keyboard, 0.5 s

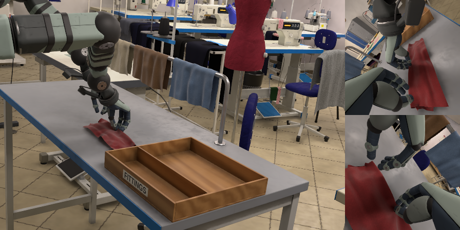R -141 503 1413, 0 100 0, 67 1 74, 0, tips 13 37 102, 18 48 104, 4 47 105, -11 44 102. L -209 470 1486, 0 100 -1, -91 0 41, 11, tips 13 -28 104, 18 -51 105, 3 -51 105, -10 -51 102. Base. Camera 1354, 3 30 95, 100 -9 0

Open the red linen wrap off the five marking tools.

R> d2 r14 w2
